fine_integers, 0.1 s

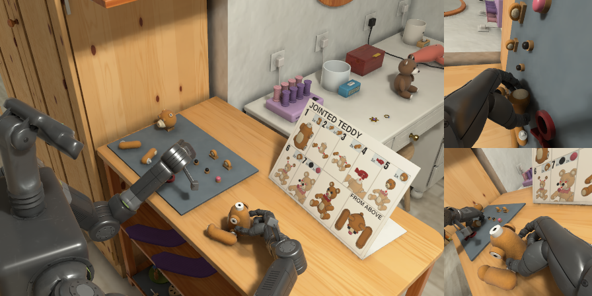R 549 15 44, -46 78 -42, 85 52 4, 28, tips 18 19 124, 15 79 126, 6 45 62, -10 43 56, -22 42 51. L 506 382 31, -21 68 -71, -95 -31 -1, 51, tips 15 -13 125, 24 -79 126, 6 -80 126, -10 -40 66, -22 -39 59. Base. Camera 27 -764 1028, 40 69 -61, 86 -51 -1
54860,1464,4402,-9912,-18150,-6831,2784,1785,1931,12399,1504,7888,12578,627,4542,6250,-1000,4299,5619,-2177,4174,5122,50593,38221,3105,-20598,14888,8409,5119,1536,-1319,12458,2361,-7924,12567,599,-7951,12560,-1026,-4007,6621,-2168,-3869,5948,0,0,0

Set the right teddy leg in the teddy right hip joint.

54810,1454,4305,-9917,-18146,-6805,1279,1733,4182,11848,1705,5485,12079,625,4550,6252,-1008,4316,5577,-2108,4096,5102,50580,38320,2950,-20596,14886,8408,4836,1536,-1419,12458,2365,-7869,12552,599,-7851,12560,-926,-4007,6621,-2068,-3869,5948,-3,7,4
